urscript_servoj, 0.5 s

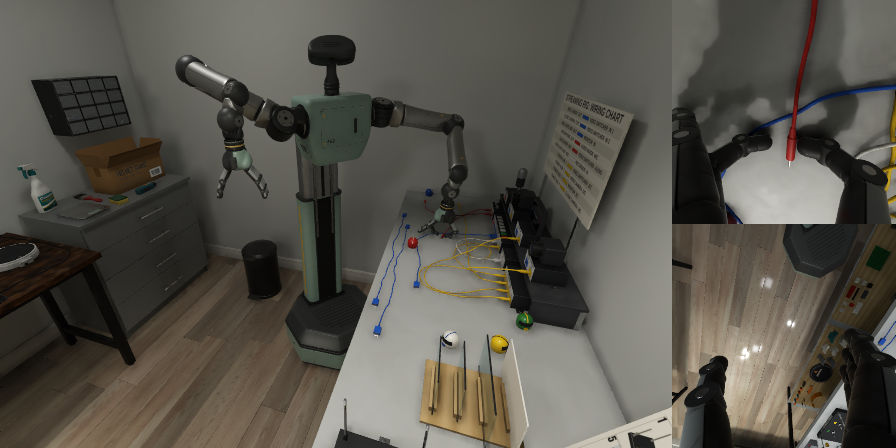R joints 32 130 -27 136 -72 30 56, 269 -469 366, 0 0 -100, 42 91 0, 126, tips 0 -75 145, 23 74 147, 0 74 147, -23 74 147. L joints 70 66 -108 103 -59 -14 -28, 389 383 0, -5 0 -100, 89 46 -4, 24, tips 0 22 128, 23 -99 133, 0 -20 131, -23 -99 132. Torso joints 818. Base. Camera 1289 -686 764, -77 43 -46, 50 87 -2
servoj([0.5543, 2.2633, -0.4648, 2.3755, -1.2565, 0.5310, 0.9778]) # right
rq_move(0) # right
set_thumb([0.000, -0.075, 0.145]) # right
set_index([0.023, 0.074, 0.147]) # right
set_middle([0.000, 0.074, 0.147]) # right
set_ring([-0.023, 0.074, 0.147]) # right
servoj([1.2223, 1.1501, -1.8767, 1.8052, -1.0214, -0.2466, -0.4928]) # left
rq_move(206) # left
set_thumb([0.000, 0.022, 0.128]) # left
set_index([0.023, -0.099, 0.133]) # left
set_middle([0.000, -0.020, 0.131]) # left
set_ring([-0.023, -0.099, 0.132]) # left
set_torso([0.818])
set_base([0.000, 0.000, 0.0000])

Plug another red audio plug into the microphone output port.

servoj([0.5535, 2.2635, -0.4625, 2.3752, -1.2571, 0.5324, 0.9784]) # right
servoj([1.2176, 1.1464, -1.8797, 1.7976, -1.0201, -0.2400, -0.4964]) # left
rq_move(227) # left
set_thumb([0.000, 0.017, 0.129]) # left
set_index([0.023, -0.102, 0.129]) # left
set_middle([0.000, -0.015, 0.131]) # left
set_ring([-0.023, -0.103, 0.129]) # left
set_base([0.000, 0.000, 0.0006])
